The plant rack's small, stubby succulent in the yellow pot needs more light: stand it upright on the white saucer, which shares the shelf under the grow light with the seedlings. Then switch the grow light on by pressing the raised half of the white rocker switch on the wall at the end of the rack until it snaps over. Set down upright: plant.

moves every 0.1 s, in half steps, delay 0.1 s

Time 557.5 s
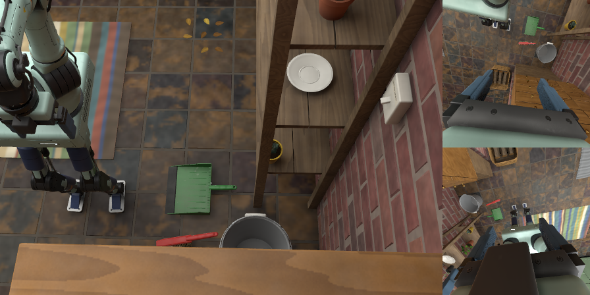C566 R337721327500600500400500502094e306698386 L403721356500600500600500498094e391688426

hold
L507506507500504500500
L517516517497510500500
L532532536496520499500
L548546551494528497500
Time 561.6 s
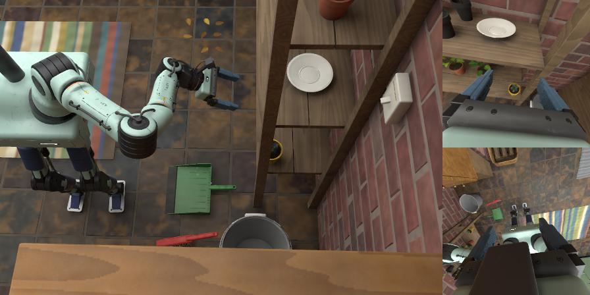C566 R337721327500600500400500502094e306698386 L503819441588548493491502400094e447761376

L498486561493526476500
L498488547494520480500
L498492533494514486500
L499496516
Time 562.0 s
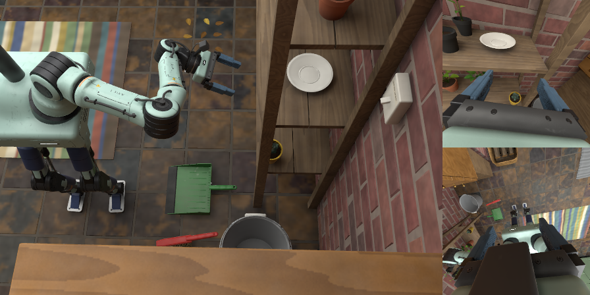C566 R337721327500600500400500502094e306698386 L503817449591536481479501402094e454768390

hold
hold
L500500500
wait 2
R501506501e500508500 L500504503
R500516503e503520500 L500510506e496516501
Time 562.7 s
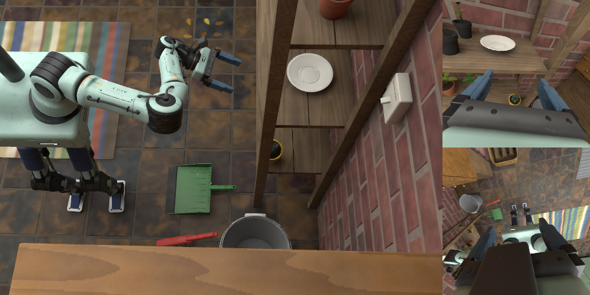C566 R337721327500600500400500502094e306698386 L503817451591534479477500403094e456770394

R500526503e507538499 L499522507501500499500e493530501
R499536507503500500500e513556496 L500532508e489540500
R500550511e514568497 L500542506500500500500e486546497
R500570514506500500500e508572506 L501550499e484554496
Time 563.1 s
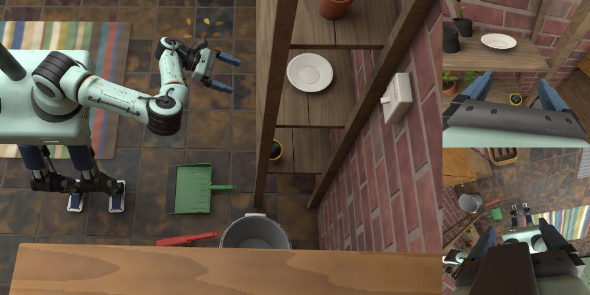C566 R337726328500600501400500502094e308705386 L503821453592534479477501403094e455776395

R500586517506500500500e498566518 L500558497e483560494
R500592520506500500500e493560521 L500562497e483564494
R500586517506500500500e493558518 L499560496e486560494
R500574511e497560511 L500554494e487556496
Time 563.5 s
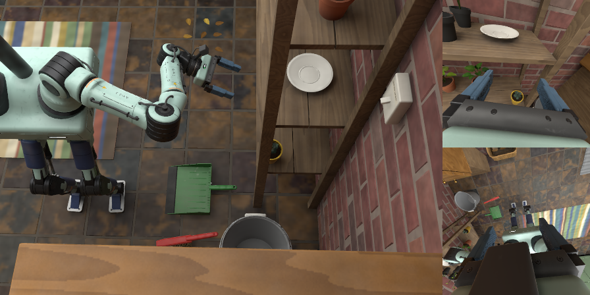C566 R337739331500600504400500502094e307714388 L503829453592534479477501403094e452784394

R500564508504500499500e503562506 L501550496e487552496
R500562508503500500500e503560506 L500550497e490552496
R500562508503500500500e501558504 L500550497e490554496
R501562507e500556506 L500552497e492554497
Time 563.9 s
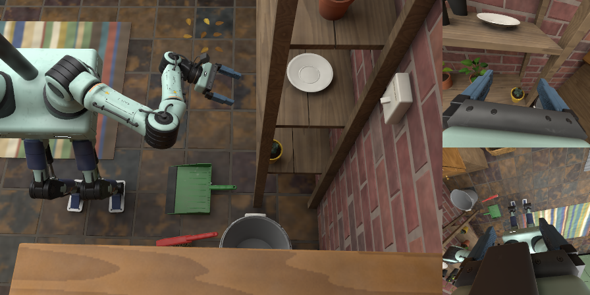C566 R337753333500600507400500502094e307727390 L503840452592534479477501403094e450796393

R500560506503500500500e500556503 L500552497e492556497
R501556504e501556501 L500552500e493556499
R500554503503500500500e503554500 L500548500e494554497
R500552500e501552499 L501548499e494552497
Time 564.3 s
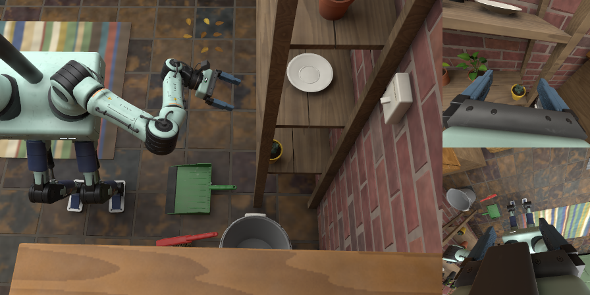C566 R337762334500600508400500502094e307735390 L503848451592534479477500403094e449804393

R499552501e501550499 L500548497e494550497
R500556500503500500500e499552499 L499552499e494556497
R500556500e499550499 L499552499e496556499
R501556499e500550497 L500550500e497556497
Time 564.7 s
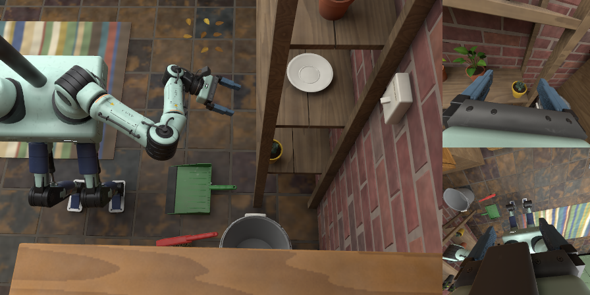C566 R337771334500600509400500502094e308744390 L503857451592534479477500403094e448813393

R500556497e500552497 L501548499e497554497
R500560497503500500500e500556494 L500552500e497558497
R499560496e501556493 L500552500e497558497
R500558494e501556490 L499550499e499558496
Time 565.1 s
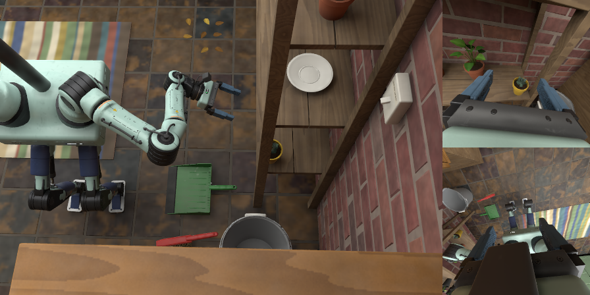C566 R337783334500599511400500502094e308756389 L503867451592534479477500403094e447826392

R500560492503500500500e500558492 L500550497e499558496
R499560493e501558490 L499548499e499558496
R499566490503500500500e499558490 L500552500e500562497
R500562492e500560489 L500548500e501560496
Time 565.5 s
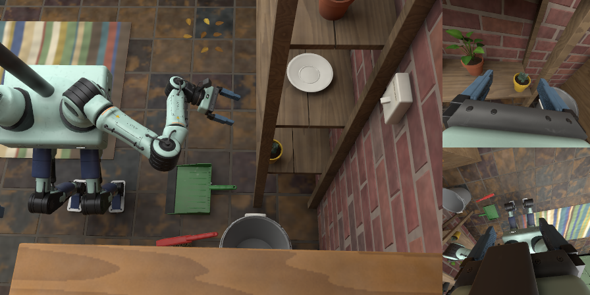C566 R337793332500599512400500502094e308766388 L503876451592534479477501403094e447836391

R500566489503500500500e499562487 L500554500e501564496
R500562489e501560487 L501550499e501562496
R500562489e501558487 L500550500e501562496
R501558490e501558487 L500546500e501560496
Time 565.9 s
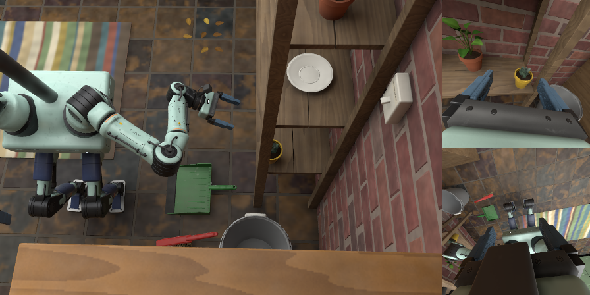C566 R337803331500599514400500502094e308774386 L503884451592534479477500403094e447844391

R500558489503500500500e500560486 L500550500e503564497
R499552490e501554487 L500548500e503560497
R499546490e501550487 L500544500e503556497
R500534494e504546490 L500536500e503550497
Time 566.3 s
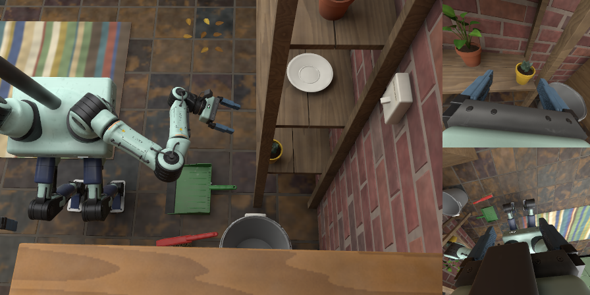C566 R337815328500599515400500502094e308786383 L503893451592534479477500403094e448857390

R501524496e503538492 L500528500e501542499
R500514497e503524494 L500520500e501532499
Re501510499 Le500520500
hold
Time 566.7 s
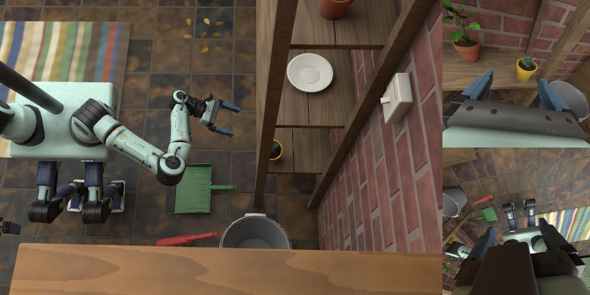C566 R337818328500599515400500502094e308791382 L503898451592534479477500403094e448864390

L500502500
hold
hold
L508508497500506500500
L518518493500514500500
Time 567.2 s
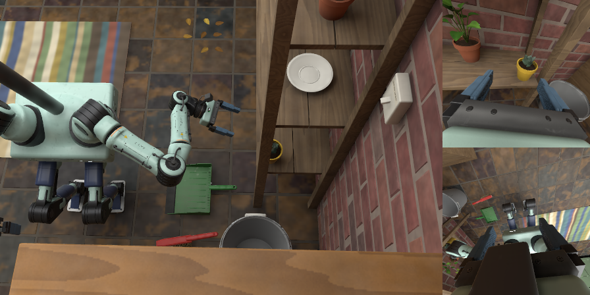C566 R337819328500599515400500502094e309791382 L503898451592534479477500403094e448864390

L534530489500524500500
L545538483500532500500
L552546479500538500500
L557550478499542501500
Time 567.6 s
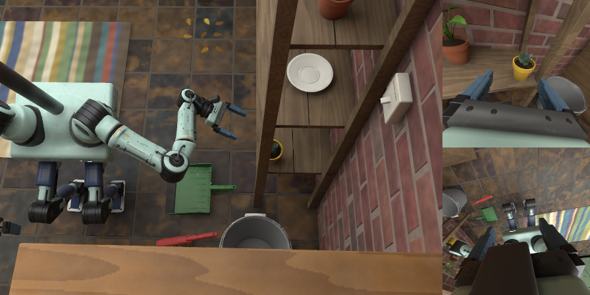C566 R337819328500599515400500502094e309791382 L511904448586534463460500408094e450870397

L558554479499544501500
L558552479500544500500
L554550480500540500500
L547544482500536500500
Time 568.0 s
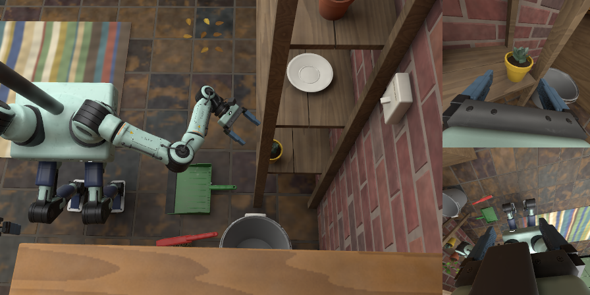C566 R337819328500599515400500502094e309791382 L520913445575534443440500420094e453876407

L535534487500528500500
L525524492500520500500
hold
L507504499
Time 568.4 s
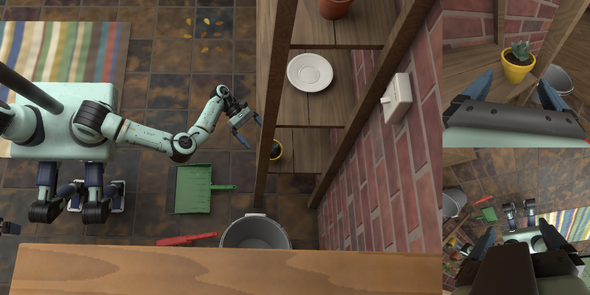C566 R337819328500599515400500502094e309791382 L526919442564534431427499432094e454880418

hold
hold
hold
L510506487
L521512476501500499500
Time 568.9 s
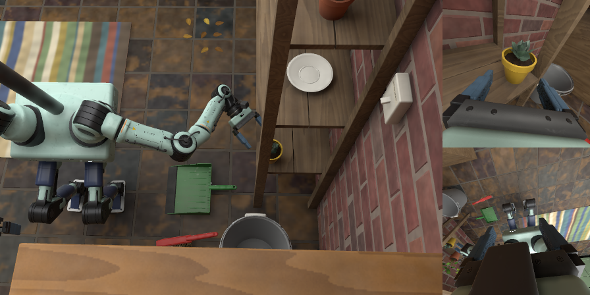C566 R337819328500599515400500502094e309791382 L526919442564534431427499432094e454880418

L536520459
L543522455
L546524449
L544524451500500500500
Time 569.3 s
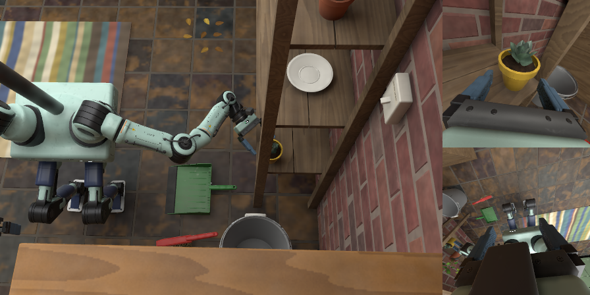C566 R337819328500599515400500502094e309791382 L533922434564534431427500432094e454881417

L536520459
L527516470
L516508485
L507504493
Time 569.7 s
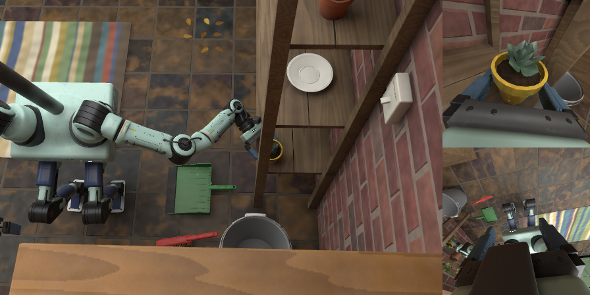C566 R337819328500599515400500502094e309791382 L539925428564534431427500432094e454881416

hold
L500500500500500500462
hold
hold
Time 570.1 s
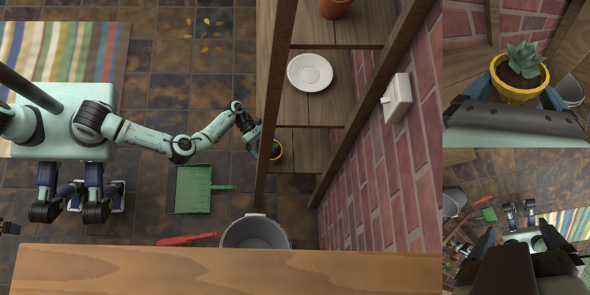C566 R337819328500599515400500502094e309791382 L539926428564534431427500432081e454881416

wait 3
L496486504
L491472508
L483456520499492499500
L474452528499484499500
